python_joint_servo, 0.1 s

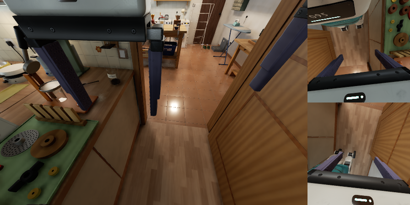R joints -17 136 48 101 138 -99 42, 357 -258 347, 0 0 -100, 0 -100 0, 128. L joints 137 31 -89 110 -44 98 -97, 290 92 323, 0 0 -100, 0 100 0, 128. Torso joints 398. Base. Head 6 44. Camera 151 8 471, 72 7 -69, 10 -99 0
right.servo_j([-0.297, 2.377, 0.845, 1.767, 2.410, -1.731, 0.739])
right.gripper.move(0.128)
left.servo_j([2.383, 0.539, -1.560, 1.918, -0.765, 1.715, -1.696])
left.gripper.move(0.128)
torso.move(0.398)
base.move(0.000, 0.000, 0.000)
head.move(0.101, 0.768)

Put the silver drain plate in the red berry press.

right.servo_j([-0.298, 2.380, 0.846, 1.766, 2.412, -1.730, 0.741])
left.servo_j([2.383, 0.544, -1.559, 1.921, -0.764, 1.716, -1.697])
base.move(0.050, 0.002, 0.114)
